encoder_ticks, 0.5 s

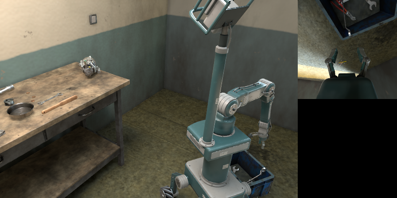R joints 79 82 84 -19 9 52, 106 -505 488, -3 -11 -99, 93 -38 1, 49. Base. Camera -972 889 1748, 81 -33 -49, -38 -93 1
2949,2975,3003,1833,2154,2634,49,0,0,2048

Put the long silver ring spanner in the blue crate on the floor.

2948,2968,3007,1832,2162,2635,49,0,0,2048
